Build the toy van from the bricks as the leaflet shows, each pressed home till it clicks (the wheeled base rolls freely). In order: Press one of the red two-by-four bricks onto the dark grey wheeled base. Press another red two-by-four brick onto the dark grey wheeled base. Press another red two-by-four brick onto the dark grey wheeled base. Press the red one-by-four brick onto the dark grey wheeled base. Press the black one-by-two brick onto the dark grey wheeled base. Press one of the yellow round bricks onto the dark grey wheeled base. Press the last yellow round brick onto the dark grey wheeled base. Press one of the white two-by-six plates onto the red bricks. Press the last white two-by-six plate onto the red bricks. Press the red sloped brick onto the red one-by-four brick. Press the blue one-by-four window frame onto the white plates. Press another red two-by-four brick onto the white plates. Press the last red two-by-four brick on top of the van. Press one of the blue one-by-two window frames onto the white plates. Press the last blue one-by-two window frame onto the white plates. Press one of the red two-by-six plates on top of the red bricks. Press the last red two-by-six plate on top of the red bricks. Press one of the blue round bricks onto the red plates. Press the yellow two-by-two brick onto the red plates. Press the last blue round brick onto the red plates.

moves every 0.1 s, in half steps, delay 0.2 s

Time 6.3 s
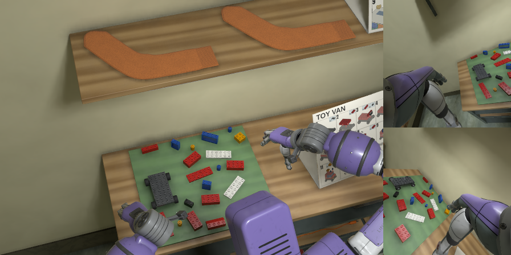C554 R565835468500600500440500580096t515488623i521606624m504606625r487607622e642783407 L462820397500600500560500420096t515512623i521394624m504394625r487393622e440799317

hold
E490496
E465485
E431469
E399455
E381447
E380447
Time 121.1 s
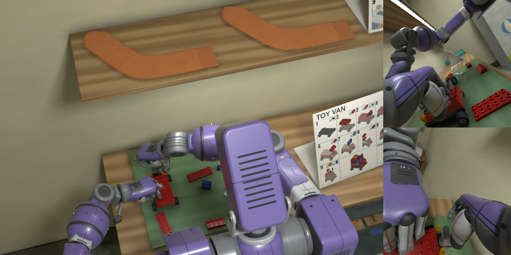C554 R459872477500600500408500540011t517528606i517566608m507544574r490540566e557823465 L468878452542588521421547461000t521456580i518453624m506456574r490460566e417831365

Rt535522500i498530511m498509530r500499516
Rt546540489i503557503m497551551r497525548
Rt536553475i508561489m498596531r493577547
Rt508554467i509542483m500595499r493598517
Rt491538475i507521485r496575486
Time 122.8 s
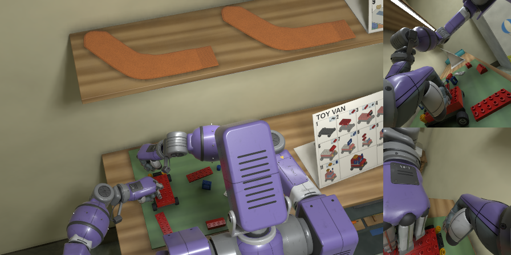C554 R459872477500600500408500540000t524546582i517552626m506543575r490540567e557823465 L468878453542588521421547461000t521456580i518453624m506456574r490460566e417831365

R497526497 L503506490
R500520500 Li499500500
R505512497i500499500
R511506497e511496505
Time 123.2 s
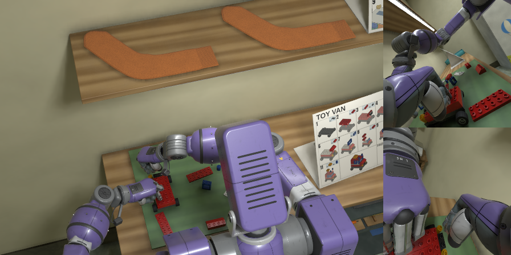C554 R459876476500600500408500540000t521545581i517548625m506543574r490540567e556826465 L468878451542588521421547461000t521456580i518452625m506456574r490460566e417831364

hold
R504504499
R500508500
R500512500
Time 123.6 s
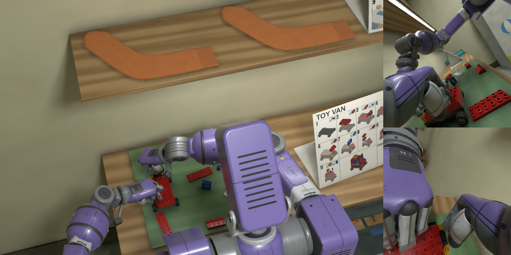C554 R460877476500600500408500540000t521545581i517547624m506543574r490540567e558826465 L468878451542588521421547461000t521456580i517452625m506456574r490460566e417831364

hold
Li500501500
R502502501i499502501
R502496501i499503501
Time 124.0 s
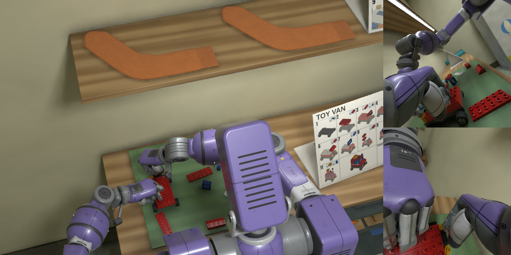C554 R460878476499600500408499540000t521544580i518546624m506543574r490540567e558826465 L468878451542588521421547461000t521456580i517452625m506456574r490460566e417831364

R501478502 L502502501
R499464502 L502500501
R498470499i500499500 L502498501
Li500502499
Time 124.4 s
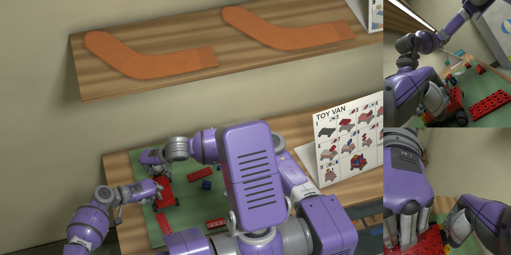C554 R460875476500600500409500540000t521544581i517549625m506543574r490540567e558824466 L468878451542588521421547461000t521456580i517452625m506456574r490460566e417831364

R500498500 Li500501500
L500500500i500499500
hold
Rt500500508i499509503
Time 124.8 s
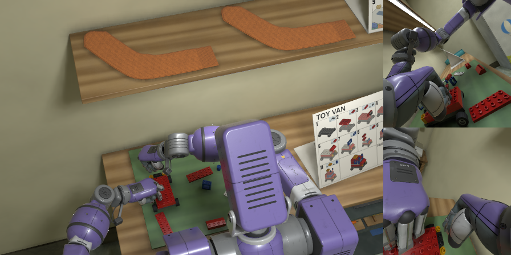C554 R460873476500600500408500540000t521544581i517548625m506543574r490540567e558823466 L469878451542588521421547461000t521456580i517453624m506456574r490460566e417831364

Rt498491529i498527504 Li500502500
Rt496467542i498545502
Rt495449533i499547497 Li500501500
Rt496455514 Li500499501
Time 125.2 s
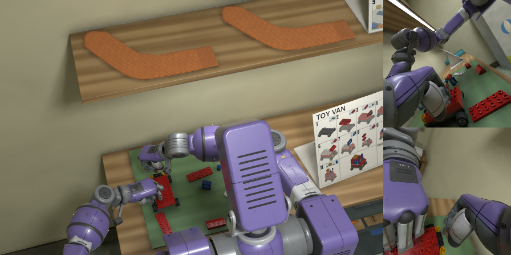C554 R460873476500600500408500540008t519536609i515574629m506543574r490540567e558823466 L469878451542588521421547461000t521456580i517453624m506456574r490460566e417831364

Rt498472500i500514496
hold
hold
hold
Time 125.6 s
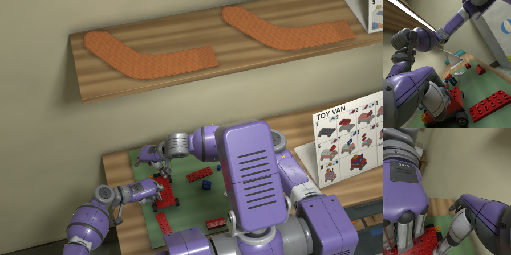C554 R460873476500600500408500540070t515488623i515602625m506543574r490540567e558823466 L469878451542588521421547461000t521456580i518454624m506456574r490460566e417831364

hold
R521486498500502500500t500502501i500497501 L495482509496496505500
R547476497500504500500t500508501i500492500 L488464520495492511500
R578476497500508500500t500511501i500489500e576482524 L478462540491486518500
R599488495500508500500t500513501i500490497e597488524 L468474555487482523500
R610500494500508500500i500490489e607496518 L462482566485480525500
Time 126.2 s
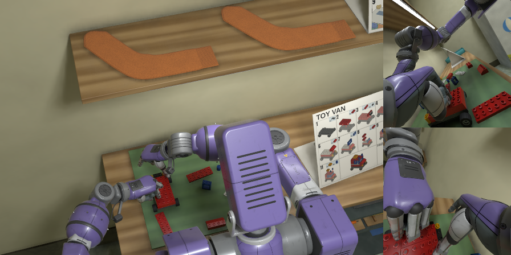C554 R466870475500600500409500542062t515492624i515595626m506543574r490540567e567821469 L467873454537591520420542457000t521456580i518454624m506456574r490460566e417829366

R616510494500510500500i501488483 L459486570483478524500
R617514492498510499500t500501497i501490486 L459490570483478524500e506494566
R615518491498510499500t500505493i500497493 L460494568483478524500e509490569
R615522491501510498500t500510485i500497498 L459494570483480522500e514490575
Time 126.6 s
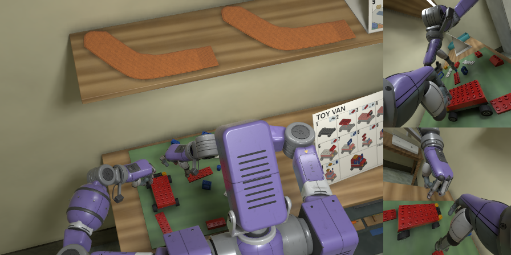C554 R489870474499600501412498548043t515504625i516579612m506543574r490540567e589822471 L458870467519597513422523442000t521456580i518454624m506456574r490460566e418829378

R612526493501508498500t500511484 L460494568484482520500
R612534493498508499500t500509488 L465496559487486515500
R608538493498508499500t500503502i501493498m500500499r500500499e605512459 L473496544491492510500
R602546494500508500500t500498501i500499500m499500500e597514453 L485500523496496505500
